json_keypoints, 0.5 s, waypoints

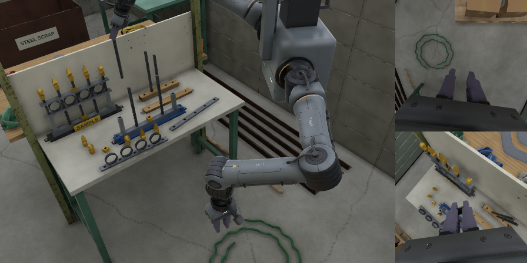R 737 -408 487, 46 -7 -88, -15 -99 0, 12. L 331 474 175, 0 0 -100, 92 38 0, 26. Base. Camera 411 1201 1260, -2 -75 -66, -100 7 -5
{"right": {"points": [681.5, -399.1, 593.1, 739.6, -392.0, 487.1, 734.9, -423.3, 487.2]}, "left": {"points": [331.4, 474.1, 295.1, 352.7, 482.7, 175.0, 309.8, 464.8, 175.2]}, "base": [0.0, 0.0, 0.000]}

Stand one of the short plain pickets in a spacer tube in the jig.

{"right": {"points": [698.6, -300.8, 585.4, 751.6, -279.2, 479.4, 755.8, -298.8, 479.5]}, "left": {"points": [331.5, 474.0, 295.0, 352.8, 482.7, 175.0, 309.9, 464.9, 175.1]}}
